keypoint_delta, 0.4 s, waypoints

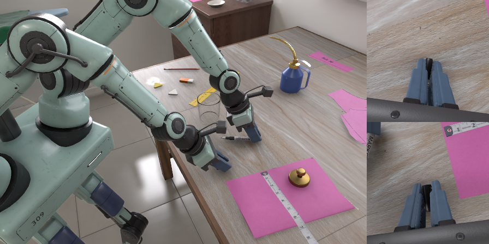R 64 570 487, 60 79 13, 21 0 -98, 13. L 173 570 590, 43 90 -7, -15 0 -99, 9. Camera 593, -6 64 77, 100 9 0

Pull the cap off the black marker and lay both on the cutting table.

R500504500503499487498499514 L500504500500501509498501492
